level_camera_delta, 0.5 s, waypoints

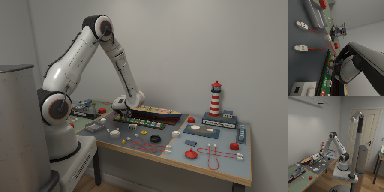R -141 501 1234, 14 75 64, -86 -23 46, 0, tips 21 53 154, 26 80 156, 9 64 89, -15 61 79, -32 60 72. Base. Camera 534, -1 29 96, 100 2 0

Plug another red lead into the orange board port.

R500501500499500499507t503492501i499507500m500497514r500496514l502496509 B500500500
